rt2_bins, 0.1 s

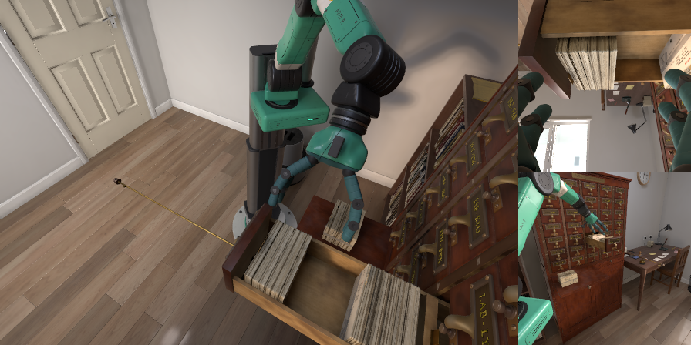R 707 -190 1281, 45 -46 -77, 71 70 0, 116, tips 19 -66 147, 18 66 147, -18 65 147, -18 -66 147. Camera 913 -352 1637, -66 21 -73, 27 96 3

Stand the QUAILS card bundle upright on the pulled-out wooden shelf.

0 134 122 124 128 128 128 20 128 128 128 128 128 128 128 128 128 128 128 128
